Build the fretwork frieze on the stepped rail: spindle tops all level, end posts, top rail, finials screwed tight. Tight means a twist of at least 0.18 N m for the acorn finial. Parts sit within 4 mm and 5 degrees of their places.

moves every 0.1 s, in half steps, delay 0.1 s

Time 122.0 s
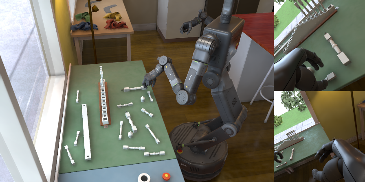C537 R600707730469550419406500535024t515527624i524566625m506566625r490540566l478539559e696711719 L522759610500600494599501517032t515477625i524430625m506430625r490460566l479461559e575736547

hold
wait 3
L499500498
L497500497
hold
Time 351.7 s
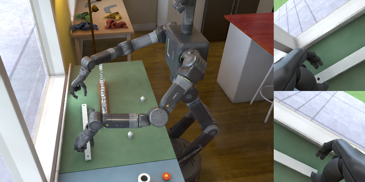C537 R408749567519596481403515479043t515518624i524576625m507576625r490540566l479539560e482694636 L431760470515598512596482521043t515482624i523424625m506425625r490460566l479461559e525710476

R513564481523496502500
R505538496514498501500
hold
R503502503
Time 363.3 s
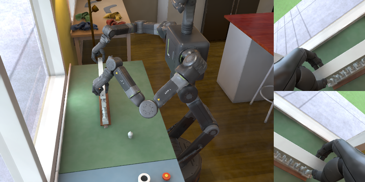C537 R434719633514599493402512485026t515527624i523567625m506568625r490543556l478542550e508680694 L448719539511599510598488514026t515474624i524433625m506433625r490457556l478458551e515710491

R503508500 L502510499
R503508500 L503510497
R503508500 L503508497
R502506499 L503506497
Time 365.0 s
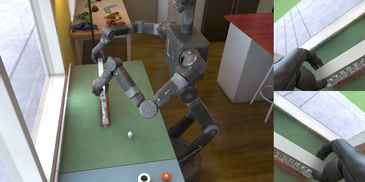C537 R434720633515599493402513485026t515526624i523567625m507567624r490543556l478542550e508680694 L448719539511599510598487514026t515474624i524433625m506433625r490457556l478458551e515711491

R502490499
L503496497
hold
hold
R502502499 L503502497
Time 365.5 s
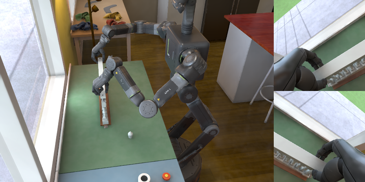C537 R434719633515599493402513485026t515526624i523567625m507568624r490543556l478542550e507680694 L448719539511599510598487514026t515474624i524433625m506433625r490457556l478458551e515710491

R502508499 L502506499
R502510499 L502510499
R502510499 L502510499
R502508499 L503508497
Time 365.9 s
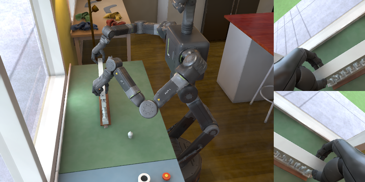C537 R433720633515599493402513485026t515526624i523567625m507568624r490543556l478542550e508680694 L448720539511599510598487514026t515474624i524433625m506433625r490457556l478458551e515711491

R503508497 L503508497
R504506499 L503506497
R504508499 L503506497
L502502499500500500500
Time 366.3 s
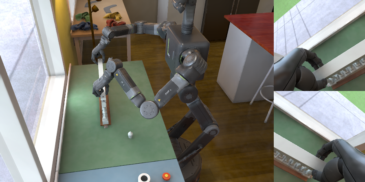C537 R433721633514599493402513485026t515526624i523567625m507567624r490543556l478542550e508681694 L448722539511599510598487514026t515474624i524433625m506433625r490457556l478458551e516712491

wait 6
L500498500
hold
hold
hold
R504502499 L502492499
R504498499 L502488499
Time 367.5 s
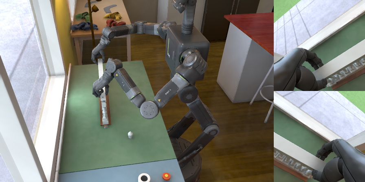C537 R433721633514599493402513485026t515526624i523567625m507567624r490543556l478542550e508681694 L448722539512599510598487514026t515474624i524433625m506433625r490457556l478458551e516712491

R504492499 L502482499
R504486499 L502482499
R503482497 L504482499
R503482497 L506486498
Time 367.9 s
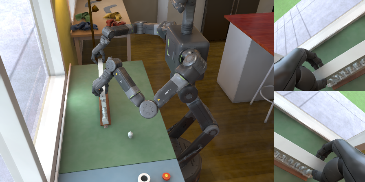C537 R433721633515599493402513485026t514526624i523567625m507567624r490543556l478542550e508681694 L448720539511599510598487514026t515474624i524433625m506433625r490457556l478458551e515711492

hold
hold
hold
L502498499
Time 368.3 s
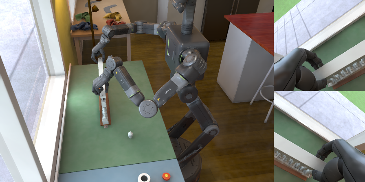C537 R434719633515599493402513485026t514526624i523567625m507567624r490543556l478542550e507680694 L448719539512599510598487514026t515474624i524433625m506433625r490457556l478458551e515710492

hold
R503500497 L502500499
R503504497 L502504499
R503508497 L502508499
R502508499m499492498 L502508499t502481495
R502508499 L503508497
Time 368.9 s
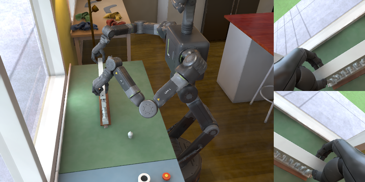C537 R434720633515599493402513485026t514526624i523567625m507567624r490543556l478542550e508680694 L448719539512599510598487514026t515474624i524433625m506433625r490457556l478458551e515711492

R503508497 L503510497
R503508497 L503508497
R504508499 L502508499
hold
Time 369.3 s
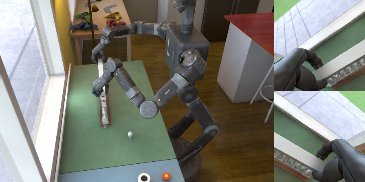C537 R433721633514599493402513485026t514526624i523567625m506568625r490543556l478542550e508681694 L448722539512599510598487514026t515474624i524433625m506433625r490457556l478458551e516712491

hold
hold
hold
R504504499 L502492499
R504498499 L502488499
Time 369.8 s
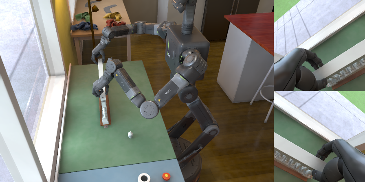C537 R433721633514599493402513485026t514526624i523567625m506567625r490543556l478542550e508681694 L448722539512599510598487514026t515474624i524433625m506433625r490457556l478458551e516712492

R504492499 L502484499
R504488499 L502482499
R504484499 L503482497
R503484497 L506486498
